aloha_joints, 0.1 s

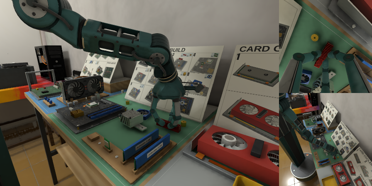R joints -9 24 53 35 -52 118, 534 126 824, 0 0 -100, -57 -82 0, 19, tips 0 -22 152, 14 8 151, -14 8 150. Torso joints 811. Base. Camera 480 -314 1060, -8 95 -29, 100 8 -2
[-0.164, 0.421, 0.921, 0.618, -0.912, 2.065, 0.13, 0.000, -0.022, 0.152, 0.014, 0.008, 0.151, -0.014, 0.008, 0.150, 0.811, 0.000, 0.000, 0.000]

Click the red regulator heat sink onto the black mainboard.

[-0.163, 0.418, 0.934, 0.614, -0.919, 2.072, 0.03, 0.000, -0.010, 0.147, 0.007, 0.003, 0.147, -0.008, 0.003, 0.147, 0.811, 0.000, 0.000, 0.000]
